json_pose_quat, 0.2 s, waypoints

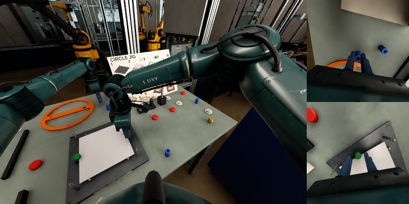R 379 109 907, 0 0 -100, -98 -18 0, 37. L 624 330 895, -1 0 -100, -87 -50 1, 18. Base. Head 0 38. Camera 116 0 1264, 79 0 -62, 0 -100 0
{"right": {"position": [0.379, 0.109, 0.907], "rotation": [0.002, -0.767, 0.642, 0.000], "gripper": 0.037}, "left": {"position": [0.624, 0.330, 0.895], "rotation": [0.001, 0.866, -0.499, -0.003], "gripper": 0.018}, "base": [0.000, 0.000, 0.000], "head": [0.002, 0.662]}

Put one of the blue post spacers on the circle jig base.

{"right": {"position": [0.365, 0.078, 0.919], "rotation": [0.001, -0.767, 0.641, 0.000]}, "left": {"position": [0.594, 0.330, 0.916], "rotation": [0.001, 0.855, -0.518, -0.003], "gripper": 0.000}}
